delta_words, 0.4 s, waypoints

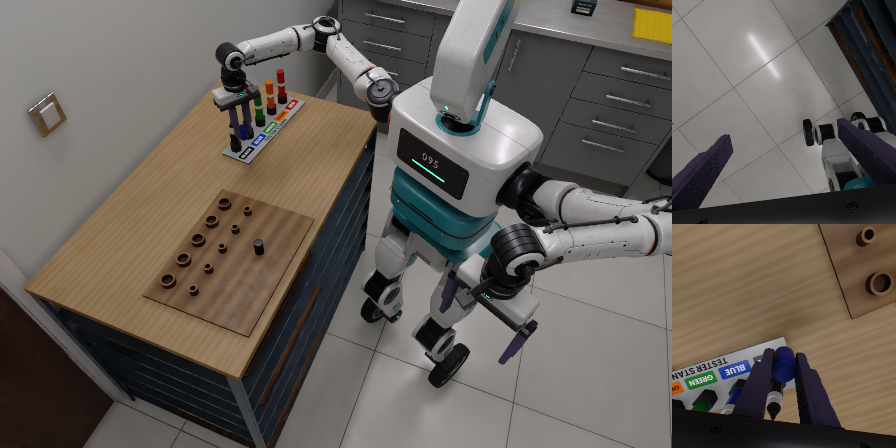R -274 984 1160, 0 100 0, -81 0 -59, 26. L 272 821 410, 0 100 0, -67 0 74, 128. Base. Camera 1129, 1 78 63, 100 -1 0

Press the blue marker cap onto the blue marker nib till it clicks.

R left 14 up 27 away 133 tipaway 0 close 11 B500500500
